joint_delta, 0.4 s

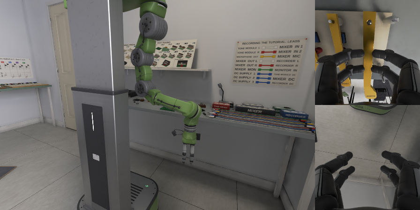R joints 101 -28 24 85 150 98 37, 36 -434 660, 0 0 -100, 98 22 0, 60, tips 18 -38 147, 18 38 147, -18 38 147, -18 -38 147. L joints 30 14 58 20 143 112 -158, 527 457 850, -1 0 -100, -1 -100 0, 13, tips 19 15 129, 18 -14 130, -18 -13 130, -18 15 130. Torso joints 726. Base. Camera -652 -575 1107, 88 41 -24, 43 -90 2

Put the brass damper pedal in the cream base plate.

Rt500500500i500500500m500500500r500500500 L500506476504511477514487t500486490i500523485m500526480r501474481 B500500500
